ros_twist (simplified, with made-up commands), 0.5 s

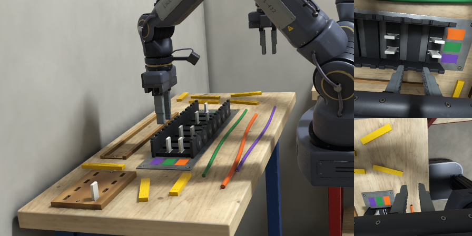R 297 -361 172, 0 0 -100, -100 2 0, 20. L 493 115 85, 0 0 -100, 1 100 0, 34. Base. Camera 42 1360 421, 31 -92 -25, -95 -30 -8

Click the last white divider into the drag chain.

right_twist: {linear: {x: 0.000, y: 0.001, z: 0.000}, angular: {x: 0.00, y: 0.00, z: 0.00}}
right_gripper: {position: 0.020}
left_twist: {linear: {x: 0.026, y: 0.283, z: -0.001}, angular: {x: -0.01, y: 0.00, z: 0.00}}
left_gripper: {position: 0.034}
cmd_vel: {linear: {x: 0.000, y: 0.000}, angular: {z: 0.000}}
